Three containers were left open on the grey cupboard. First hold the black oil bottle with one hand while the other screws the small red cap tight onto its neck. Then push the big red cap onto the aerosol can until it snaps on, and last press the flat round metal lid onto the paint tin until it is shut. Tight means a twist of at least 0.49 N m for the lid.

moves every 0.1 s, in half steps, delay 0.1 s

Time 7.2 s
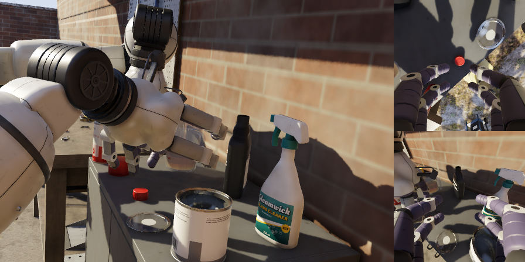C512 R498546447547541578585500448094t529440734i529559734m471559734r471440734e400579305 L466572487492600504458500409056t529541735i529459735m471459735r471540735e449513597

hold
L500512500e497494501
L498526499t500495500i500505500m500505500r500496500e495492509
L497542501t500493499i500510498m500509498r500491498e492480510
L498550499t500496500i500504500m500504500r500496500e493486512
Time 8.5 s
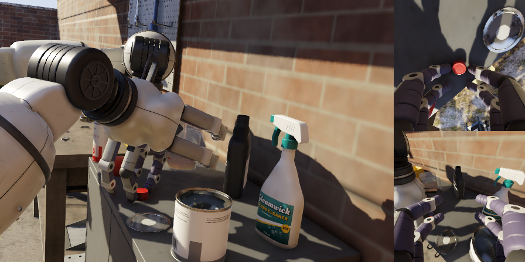C512 R498546447547541578585500448094t529440734i529559734m471559734r471440734e400580305 L465589487492600504458500409046t529536734i529465735m471465735r471536735e448514599

Lt500488500i500512500m500512500r500488500
Lt500488500i500512500m500512500r500488500
Lt500498499i500506498m500505498r500495498
L500502500t500489494i500520491m500514493r500486493
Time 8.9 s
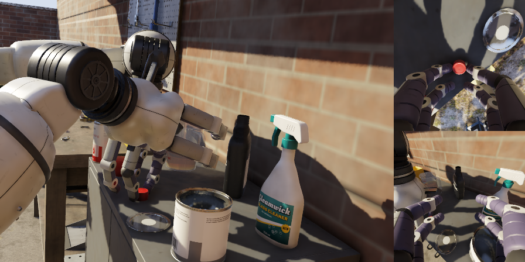C512 R498546447547541578585500448094t529440734i529559734m471559734r471440734e400579305 L466589487493600503458500409035t529529736i529469736m471476735r471525735e448514600

R500500500 Lt500479490i500534484m500525487r500474487
Lt500475489i500535484m500527487r500473487
Lt500472489i500536485m500519492r500481492
hold
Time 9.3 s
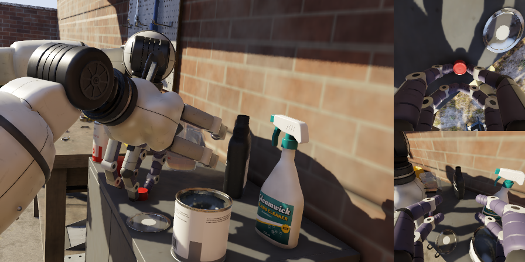C512 R498546447547541578585500448094t529440734i529559734m471559734r471440734e400580305 L466589487492600504458500409032t529530734i529472733m471490727r471510727e448514599

Lt500473490
Li500537485
L500498500
L500486500500496500500
L504468501500490500500
